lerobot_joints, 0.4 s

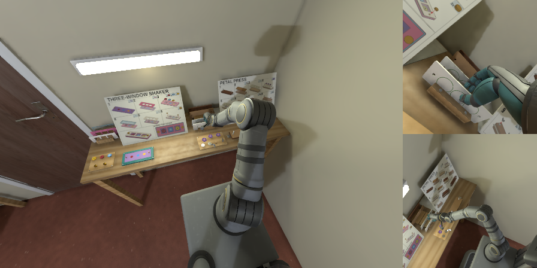R joints 28 42 21 106 -2 -15 -16, 597 -55 885, 24 0 -97, 97 0 24, 17, tips 13 25 105, 18 54 106, 3 55 105. Torso joints 577. Base. Camera 12 138 1542, 59 -16 -79, -26 -96 0
{"j1.pos": 27.8, "j2.pos": 41.5, "j3.pos": 20.7, "j4.pos": 106.2, "j5.pos": -2.3, "j6.pos": -15.2, "j7.pos": -15.6, "grip.pos": 21, "thumb_x.pos": 13.0, "thumb_y.pos": 24.6, "thumb_z.pos": 104.7, "index_x.pos": 17.9, "index_y.pos": 54.4, "index_z.pos": 105.6, "middle_x.pos": 3.1, "middle_y.pos": 54.7, "middle_z.pos": 105.4, "t1.pos": 577.2, "forward.pos": 0.0, "left.pos": 0.0, "turn_left.pos": 0.0}

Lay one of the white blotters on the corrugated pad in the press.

{"j1.pos": 27.7, "j2.pos": 42.2, "j3.pos": 20.7, "j4.pos": 106.0, "j5.pos": -2.4, "j6.pos": -15.7, "j7.pos": -15.6, "grip.pos": 13, "thumb_x.pos": 13.0, "thumb_y.pos": 29.1, "thumb_z.pos": 104.7, "index_x.pos": 17.9, "index_y.pos": 49.4, "index_z.pos": 105.6, "middle_x.pos": 3.1, "middle_y.pos": 50.7, "middle_z.pos": 105.4, "t1.pos": 577.2, "forward.pos": 0.0, "left.pos": -0.1, "turn_left.pos": 0.0}
